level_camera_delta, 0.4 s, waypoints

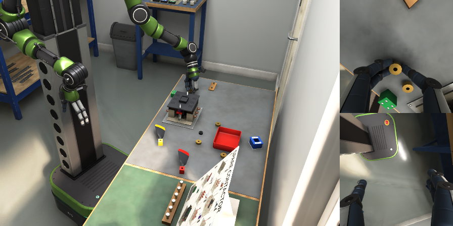R -406 843 1145, 2 100 -4, 77 -4 -64, 126, tips 0 -75 146, 12 74 147, -12 74 147. L 142 962 1564, -2 100 4, 43 5 -90, 18, tips 0 18 145, 12 -17 146, -12 -17 146. Base. Camera 1732, 1 58 81, 100 -2 0

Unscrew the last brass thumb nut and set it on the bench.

R500500500500500500500i500500500m500500500 L500502500500500500510t500504500i500494500m500495500 B500500500
